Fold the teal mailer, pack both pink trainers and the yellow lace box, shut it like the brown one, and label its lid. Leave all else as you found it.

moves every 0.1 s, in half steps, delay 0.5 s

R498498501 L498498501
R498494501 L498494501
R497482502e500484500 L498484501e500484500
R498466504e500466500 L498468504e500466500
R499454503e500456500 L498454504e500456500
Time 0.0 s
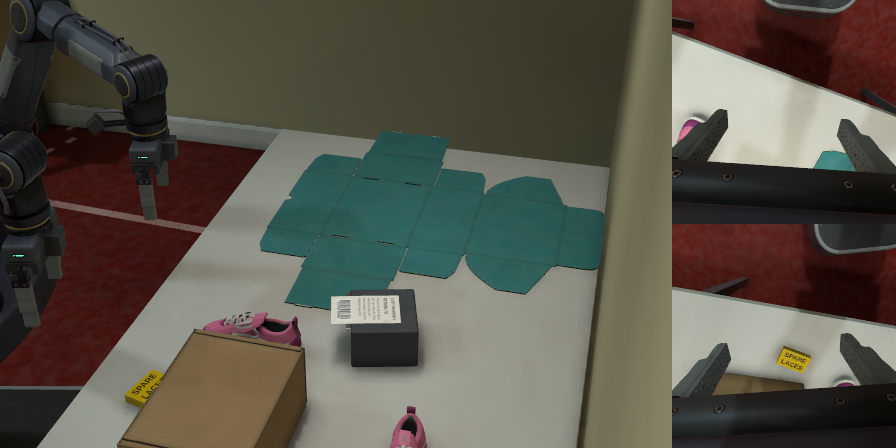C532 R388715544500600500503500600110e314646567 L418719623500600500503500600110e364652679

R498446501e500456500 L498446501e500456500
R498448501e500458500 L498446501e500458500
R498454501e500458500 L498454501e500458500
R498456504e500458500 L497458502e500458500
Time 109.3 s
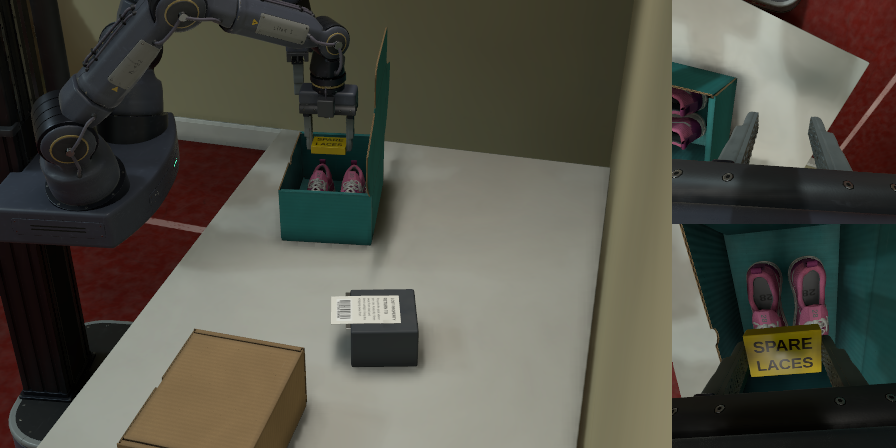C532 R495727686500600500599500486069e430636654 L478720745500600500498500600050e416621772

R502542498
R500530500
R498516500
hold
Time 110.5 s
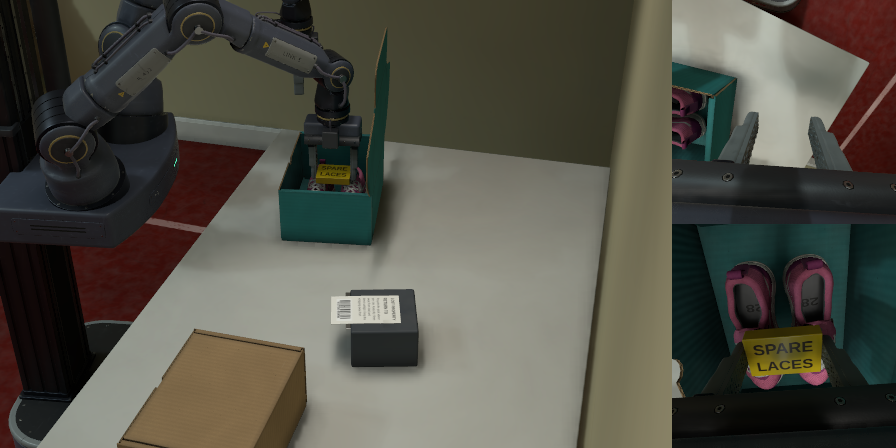C532 R496743686500600500599500486069e437643656 L478720745500600500498500600050e416621772

R498484498 L522490499500520500500
R496456499 L565476502498556500500
R491426493498492498500 L595466504494582501500
R481406480498476500500e462462469 L599466505494590501500
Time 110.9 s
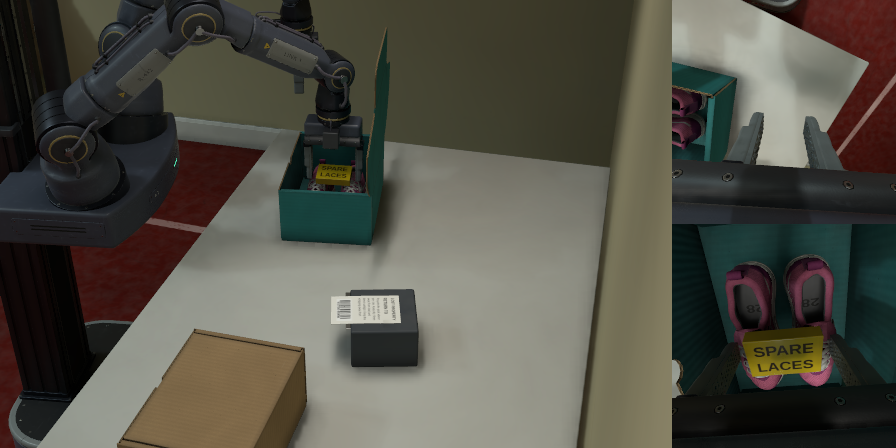C532 R497744686500600500599501486089e437644656 L478720745500600500498500600040e416621772

R470410453498454502500 L596466506494592499500
R467432420496426502500 L591466504494592499500
R473450403495408505500 L587468503494590497500
R483454397495400507500 L587470501493592495500
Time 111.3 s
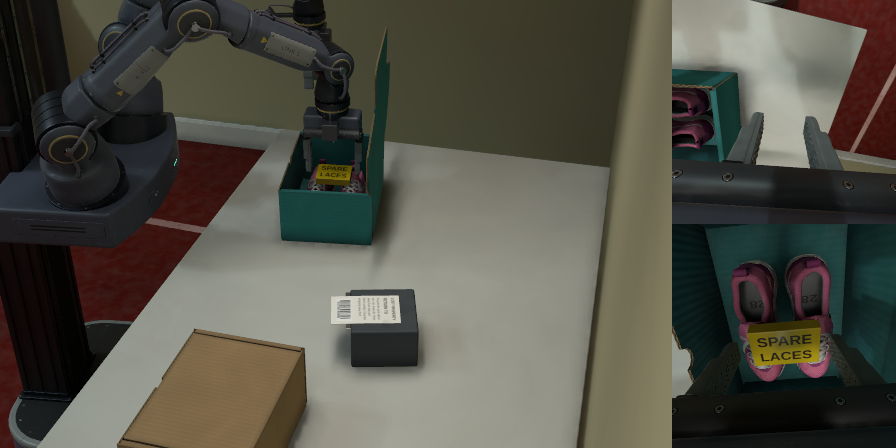C532 R496735685500600500599500488089e433640655 L490715745499600498533502594040e424624771

R493460402495402507500 L579472500493590495500
R505460399495402507500 L576472498493592495500
R514462401497400508500 L556482483481572494500
R522466408497402510500 L523502459464536499500
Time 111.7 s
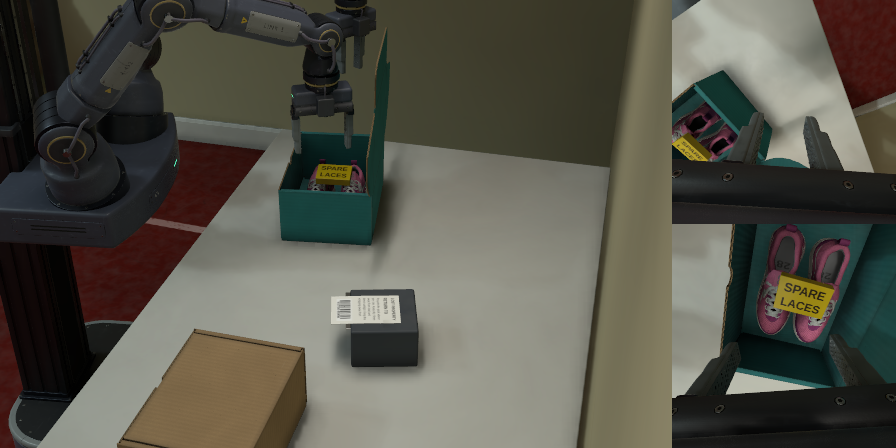C532 R490719670499600497593502538089e424632642 L511708746497600495585506552040e439634771

R527468412495400511500 L499514444450512502500
R532474419495402511500 L490518439444500505500
R535476425498402512500e531538474 L492512451454498504500
R536480435498404514500 L495504476478498503500
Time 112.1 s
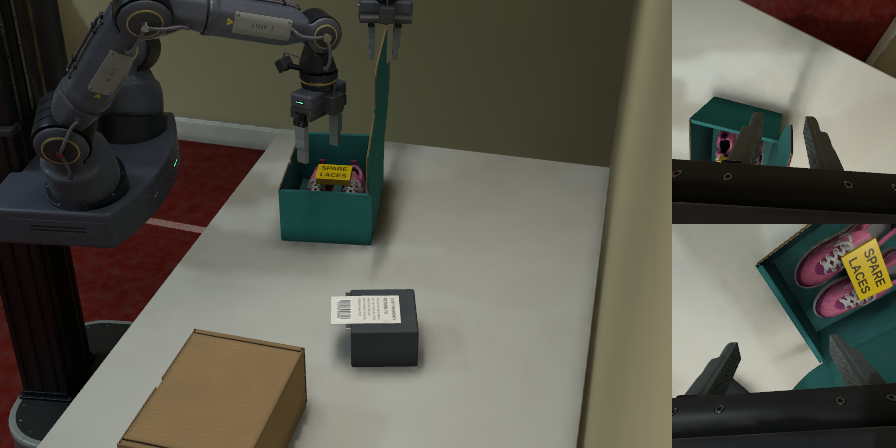C532 R491711649498600493544507590089e419632631 L526703745494599488600505492040e452648768

R537484443498404514500 L497498492
R537488455498402514500
R534492465498400516500
R529496478498400516500
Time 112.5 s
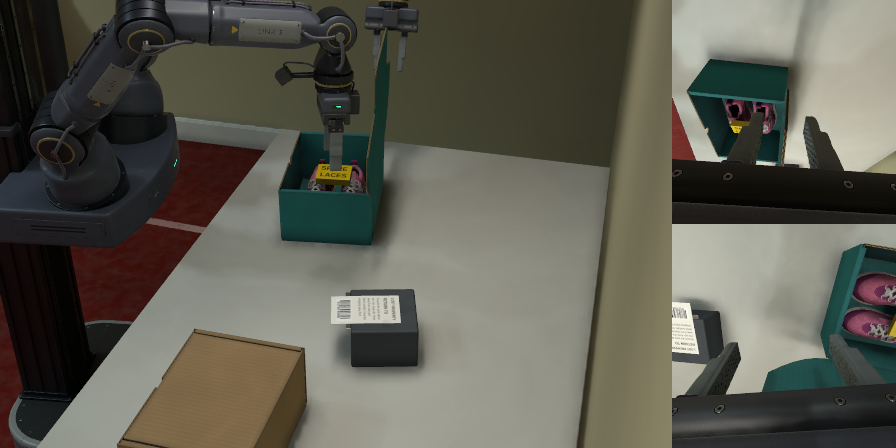C532 R498705631496599489471510595089e423638625 L526707733491588454599503486040e454653775

R522504501500420514500
R514512528499454508500
R509518551498480502500
R508522560
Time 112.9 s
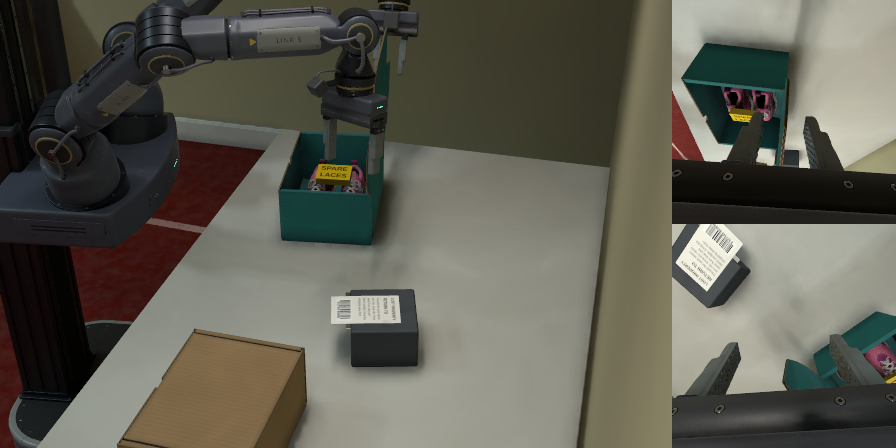C532 R506702621494599484414503552089e431646624 L526707732490587452599504486040e454654776

R504518548
R501508524
hold
hold
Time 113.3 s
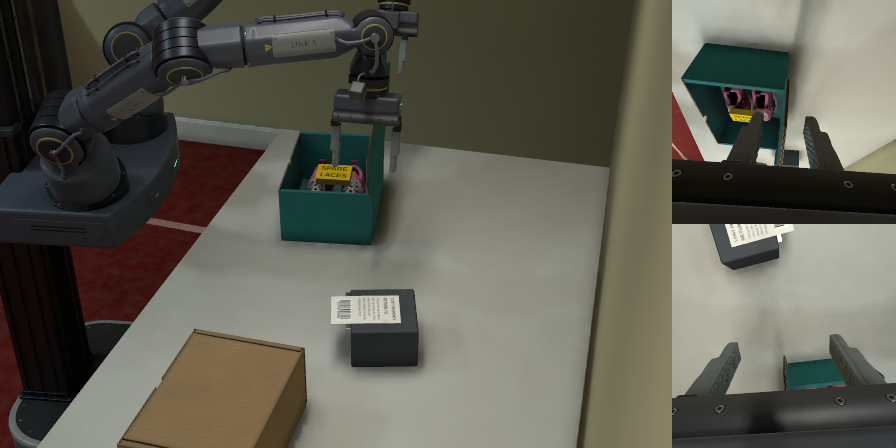C532 R510705625494598481401497514089e435650627 L526707732490587452599504486040e454654776

R498500500500500500460 L496500501500500498460
R498500500500500500460
R496498501500500500460 L498498500500500500500
hold
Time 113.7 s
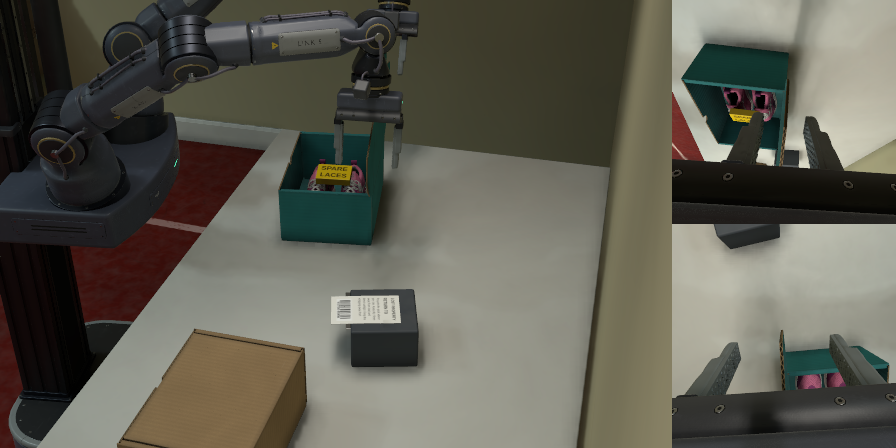C532 R511707632495598481401497514089e437650630 L526707732490587452599504486040e454654776

R498498498500500500460
R498500500500500500460
R498500500500500500460
R498498500500500500460
R498498500500500500460
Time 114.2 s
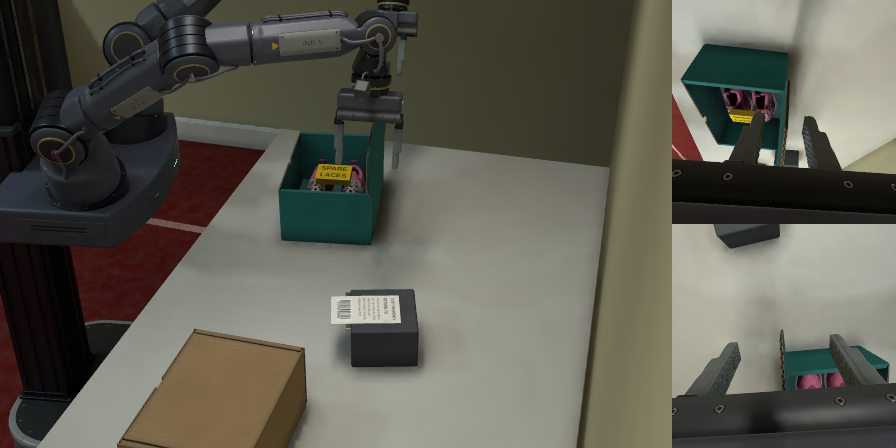C532 R511707632494598481401497514076e437650630 L526707732490587452599503486023e454653776

R496498501500500500472
hold
hold
R496498501500504500500 L494498501500498500500
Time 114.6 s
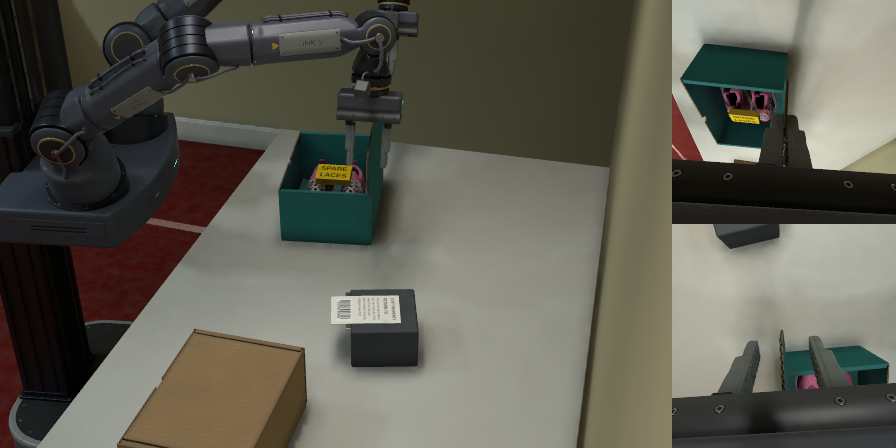C532 R511707632494598481401497514035e437651630 L526707732491587452599503486002e454653776

R482498502500520500500 L484498500500482500500
R467498508500538498500 L472498500502462500500
R454498518500556498500e485484490 L457498495502444498500
R447496527500572500500e483484492 L446498491502428500500
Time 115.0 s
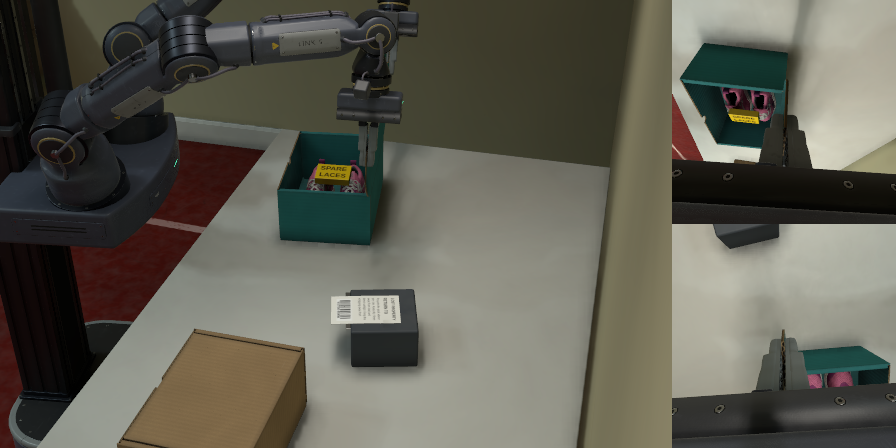C532 R511707632494598481401497514002e437650630 L526707732491587452599503486002e454653776

R446498537500582500500 L441498481502420500500
R448498547498588498500 L440498471502414500500
R455498554498588498500 L443498463502414500500
R468498552500578500500 L457498461502426500500
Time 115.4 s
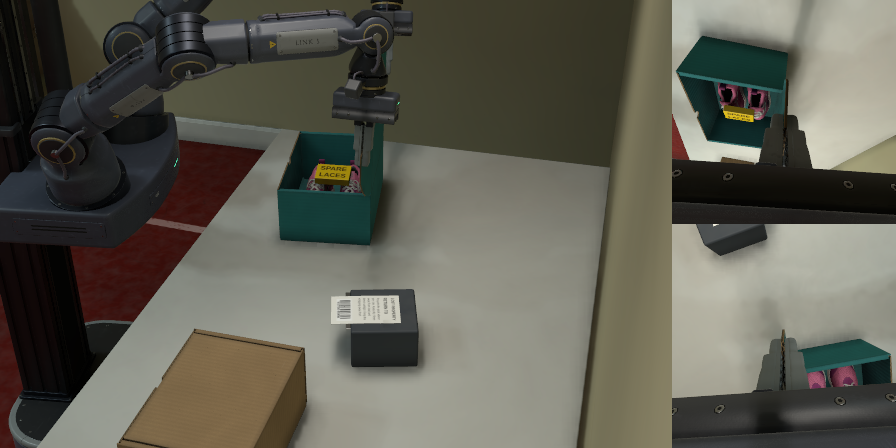C532 R507707633491598482406498534002e434647628 L522707732501588452600502506002e443642781

R478498549500570500500 L467498460502434500500
R484500550500570498500 L472500457500434500500
R489500552500570498500 L476500453500434500500
R490504546499558492500 L479506460499444494500
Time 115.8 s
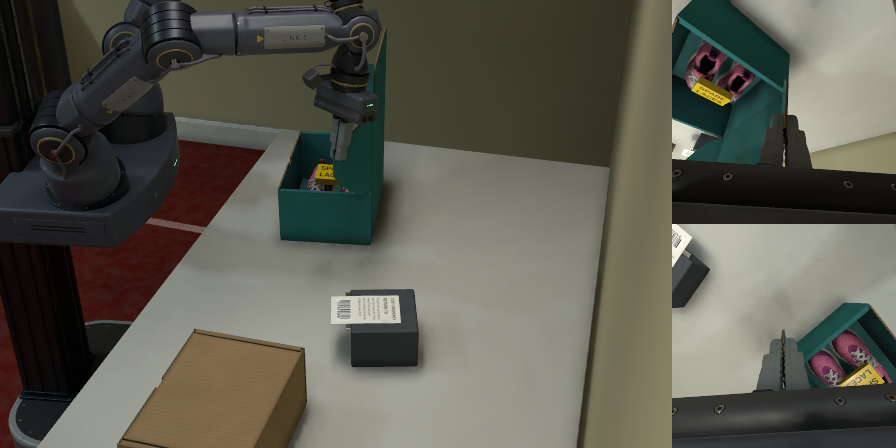C532 R496707641483598489443499582002e429642629 L510707728530588462577501564002e423626777

R484514530500538482500 L475514477498464482500
R474522515498518472500 L471520492497482474500
R469526506496506468500 L470526502496494468500
R474522501497500474500 L478524503497502474500
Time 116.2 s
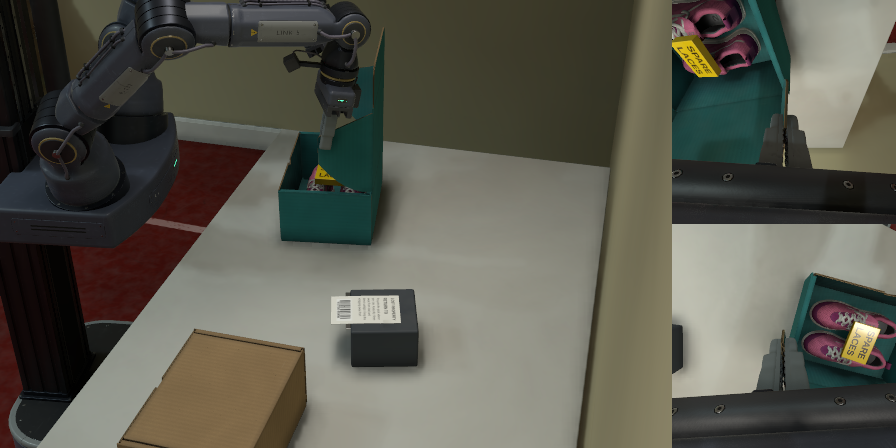C532 R492707653480598499493500600002e428639632 L504707720545587483535500594002e416620763

R482516500498500482500 L484520502498502482500
R490510501498500488500 L486518502499498490500e460510392
R492508501498500488500 L482536504e457534352
R490508501498500488500 L483530508501496496500e446568317
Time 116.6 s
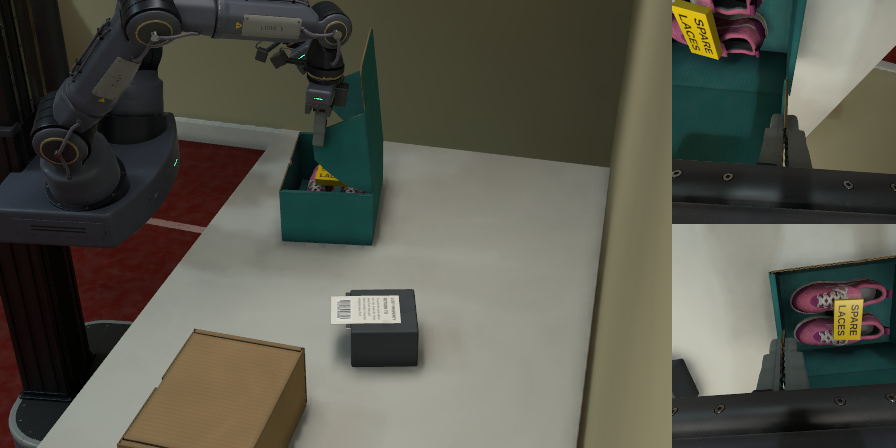C532 R488711658496600501516500599002e418631631 L498710715561579493512500599002e408617752

R488510500499500490500 L487518506501500490500e447596323
R486514500498498486500 L489516506500502484500e463608352
R484520502495498480500 L491522505499502478500e478612380
R484520504495500478500 L489524506497500476500
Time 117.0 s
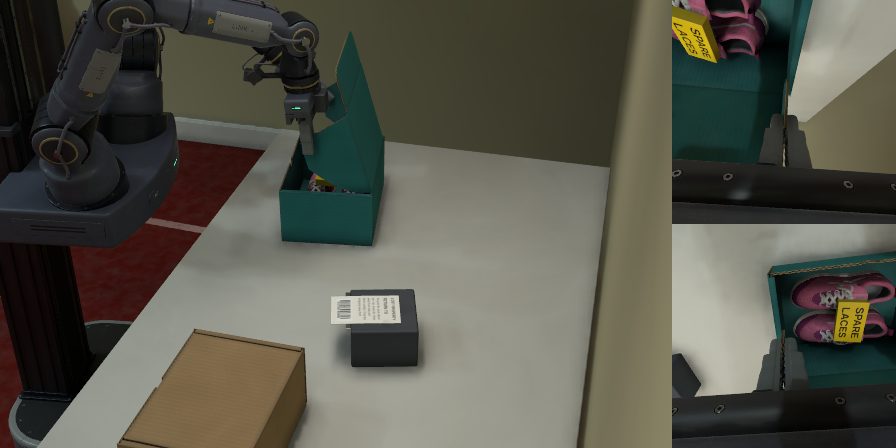C532 R485715659510600499516500599002e412628630 L495714716571570490513501599002e396620725

R486522504497500478500 L489526506497498474500
R486524504497500478500 L491526505497498476500
R488520504498500484500 L493522505497498480500
R493510505499500492500
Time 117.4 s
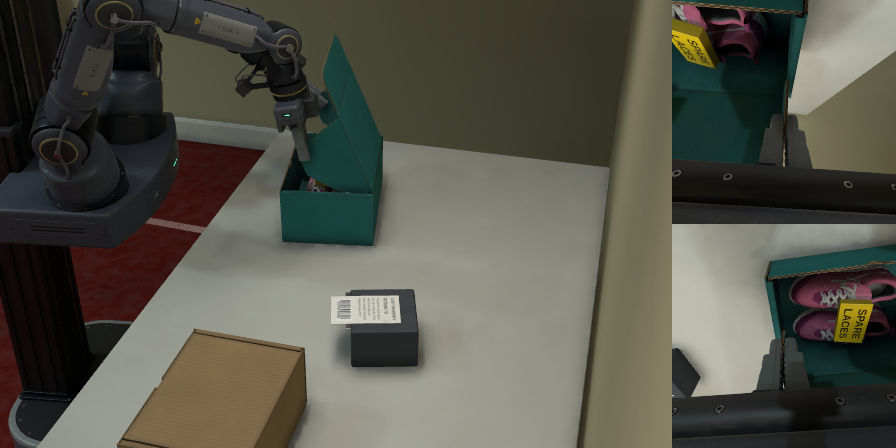C532 R482719658522598497515500599002e406625630 L492717716578562488515500599002e386642692

L499504504
hold
hold
hold
